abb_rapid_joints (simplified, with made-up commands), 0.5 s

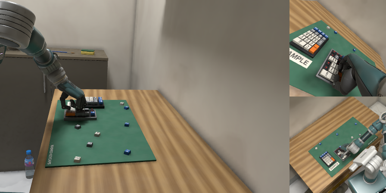R joints 106 37 -127 132 44 -63 102, 426 -47 36, -8 0 -100, 99 15 -8, 8, tips 18 30 106, 18 64 108, 6 43 74, -10 41 65, -22 40 59. Torso joints 650. Base. Camera 634 -1065 463, 8 95 -32, 99 -5 9
MoveAbsJ [105.5,36.9,-126.6,131.7,44.2,-62.9,102.2], v10, fine, tool0;
g_MoveTo 8.1;
Set_thumb [17.6,30.4,106.4];
Set_index [17.6,63.7,107.9];
Set_middle [6.5,43.2,73.7];
Set_ring [-9.6,40.6,64.6];
Set_little [-21.8,39.6,58.7];
Set_torso [650.2];
Set_base [0.0,0.0,0.0];

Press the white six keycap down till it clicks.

MoveAbsJ [103.8,36.8,-127.0,131.1,42.3,-62.8,102.8], v20, fine, tool0;
g_MoveTo 8.0;
Set_thumb [17.7,29.7,106.3];
Set_index [17.3,63.6,107.8];
Set_middle [6.5,43.6,73.6];
Set_ring [-9.6,40.6,65.9];
Set_little [-20.8,38.6,60.0];
Set_base [0.0,0.1,0.0];
